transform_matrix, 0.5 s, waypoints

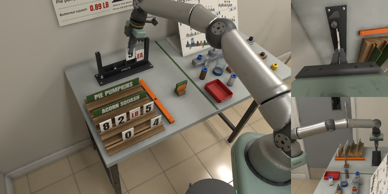R 607 -458 134, 20 16 -97, -62 78 0, 4. Camera 416 369 807, 8 -63 -77, -98 -17 4
matrix: -0.757 -0.622 0.199 0.607 -0.600 0.783 0.163 -0.458 -0.257 0.004 -0.966 0.134; gripper: 0.004

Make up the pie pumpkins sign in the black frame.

matrix: -0.757 -0.622 0.199 0.608 -0.601 0.783 0.162 -0.458 -0.257 0.004 -0.967 0.122; gripper: 0.000
